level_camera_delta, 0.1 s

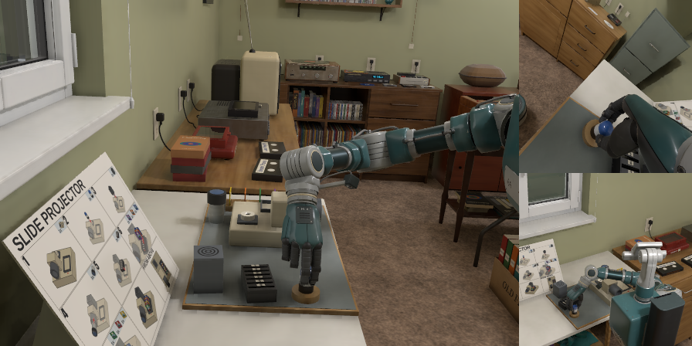R 117 495 901, 0 100 -1, 0 -1 -100, 19, tips 15 29 124, 23 63 125, 5 64 125, -10 40 62, -21 40 56. Camera 555, 1 31 95, 100 -4 0

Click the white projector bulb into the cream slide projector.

R499498500500500500485t503529488i498484494m500485493r500500497l500500499
